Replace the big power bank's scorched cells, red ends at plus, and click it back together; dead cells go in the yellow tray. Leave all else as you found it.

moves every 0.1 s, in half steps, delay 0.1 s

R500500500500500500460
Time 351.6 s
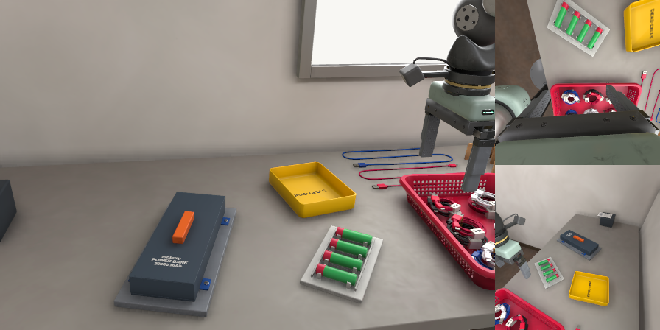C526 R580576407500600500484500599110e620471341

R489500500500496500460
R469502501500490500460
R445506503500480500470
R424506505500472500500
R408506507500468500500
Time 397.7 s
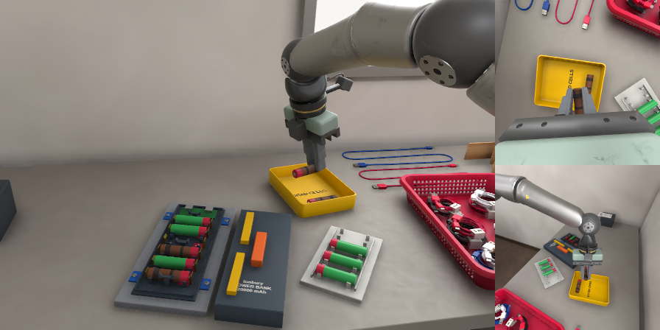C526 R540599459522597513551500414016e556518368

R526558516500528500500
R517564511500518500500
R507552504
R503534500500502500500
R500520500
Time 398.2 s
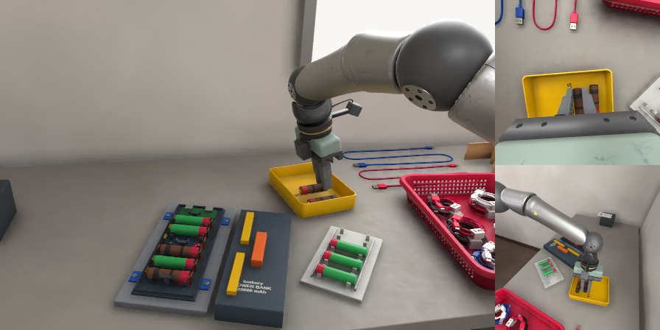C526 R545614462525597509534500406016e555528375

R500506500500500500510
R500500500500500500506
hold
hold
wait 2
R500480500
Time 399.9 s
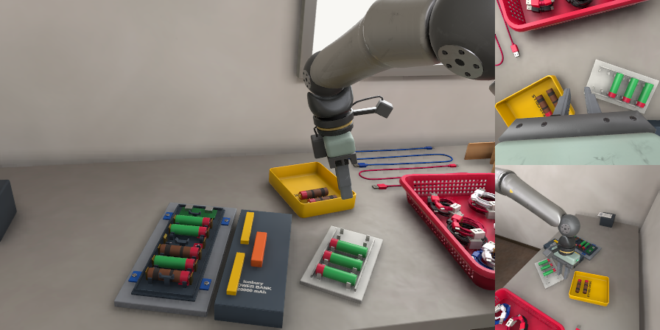C526 R550601429525597497488500401026e553510347

R513502413499536499500
R510512416499534499500
R509520426500532500500
R506528456500520500500
R502532486
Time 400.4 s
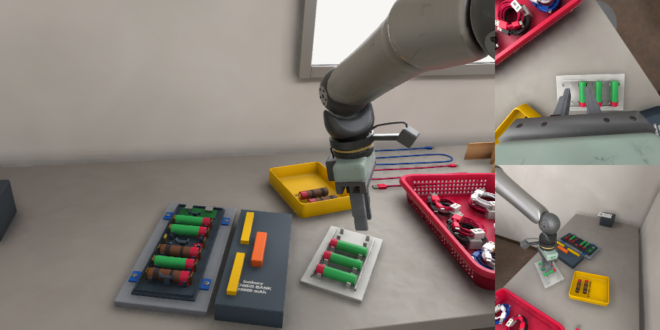C526 R553604408523597490457501410026e554506335

R500522500
hold
R499500501
hold
R500500500
hold
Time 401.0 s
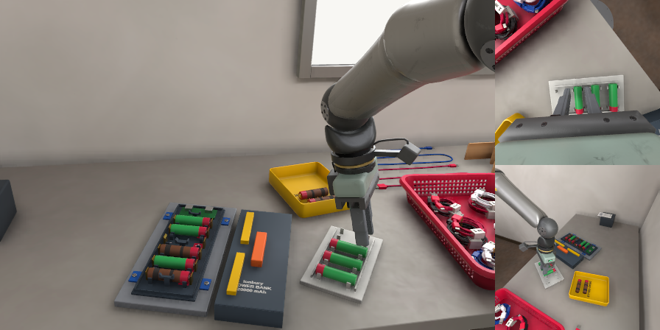C526 R553608407523597489456500410026e553507335

R500508500
R500522500
R500528500499502499500
R500528500
R500520500
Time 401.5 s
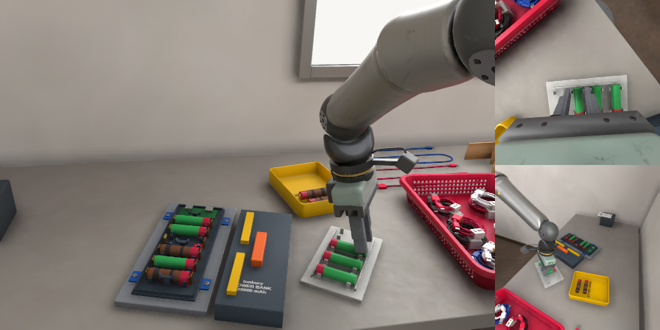C526 R553613407524596488455500410026e551510337

R500508500
hold
R500502500500500500474
hold
hold
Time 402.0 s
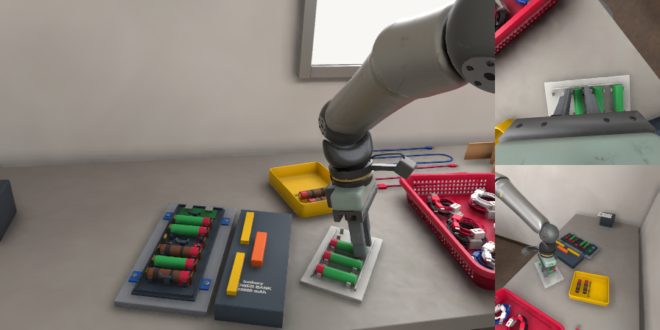C526 R553614407524596488455500411017e551511337

hold
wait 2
R500482500
R500460500500496500500e510484487
R490442502500486500500
R479440502500474500500
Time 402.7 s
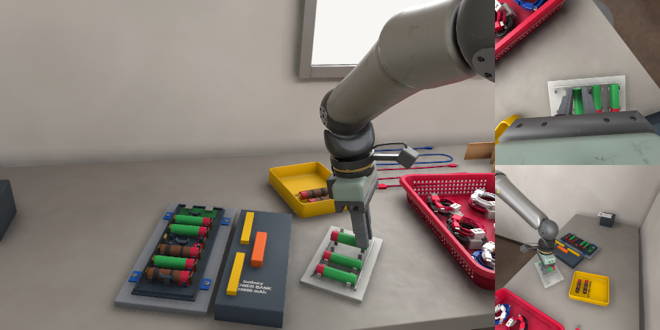C526 R552607407524597490460500408016e553508335

R473454502500468500500
R472470504500464500500
R469482504500462500500
R469488504500462500500
R472494504500462500500
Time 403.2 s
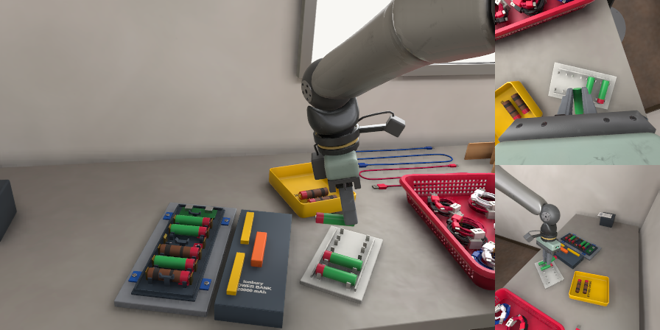C526 R544598408526597498493500400016e556504332

R472496504500462500500
R469498504500464500500
R469498504500464500500
R468500502499462501500
R469500504500462500500
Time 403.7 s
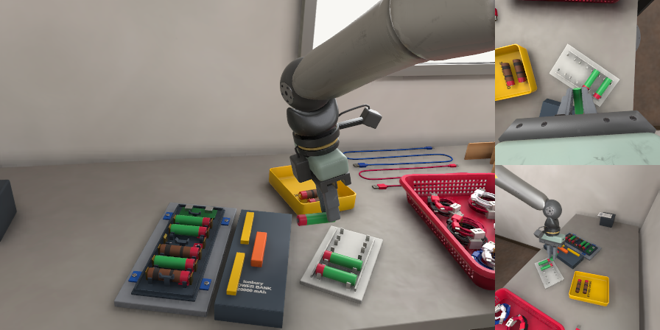C526 R536598409525597507529500404016e556503331

R469500504500462500500
R469500504500462500500
R469500504500464500500
R469500504500464500500
R468500502500462500500
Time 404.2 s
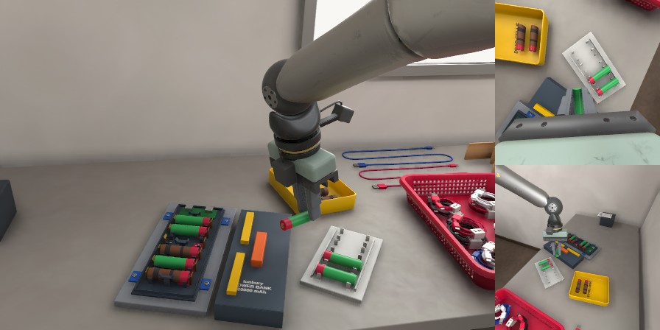C526 R527598410521596516561499421016e557502331

R468500502501462501500
R468500502501464501500
R469498504499464501500
R468500502500462500500
R468500502500462500500
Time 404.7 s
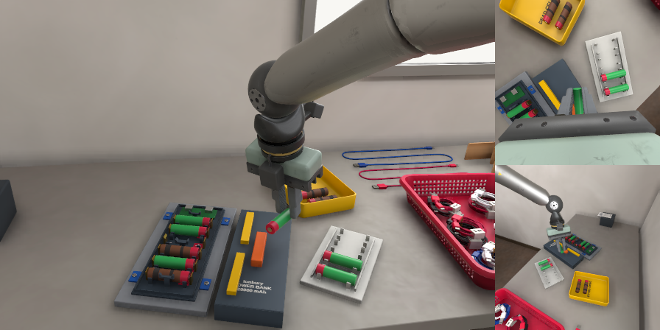C526 R518598411514596523585500448016e558501332

R467500500500462500500
R469500504500462500500
R468500502500464500500
R466500501500464500500
R468498502500462500500
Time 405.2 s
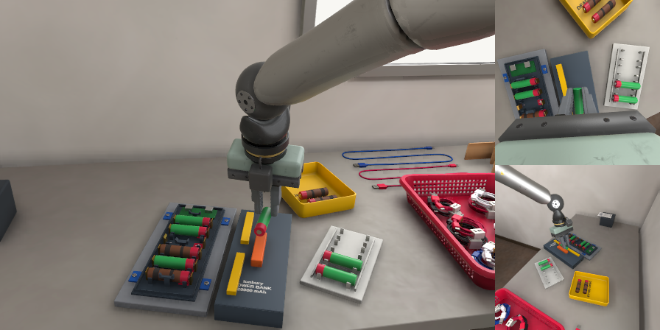C526 R509598411506596526598499481016e559500335

R468498502499462501500
R467500500499462501500
R467500500500462500500
R467500500500464500500
R468500502500464500500
